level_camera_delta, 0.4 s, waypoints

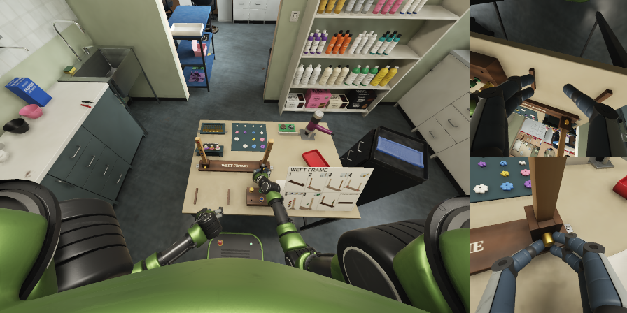R 182 913 444, 32 64 70, 95 -17 -28, 8, tips 0 -14 145, 12 14 146, -12 9 145. L -111 874 184, 25 86 44, -97 26 3, 45, tips 0 32 146, 12 -31 147, -12 -30 146. Base. Camera 956, 0 86 51, 100 0 0

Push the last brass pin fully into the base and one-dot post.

R500500501500500500492t500506498i500492498m500497499 L500500500500500500501t500500500i500500500m500501500 B500500500
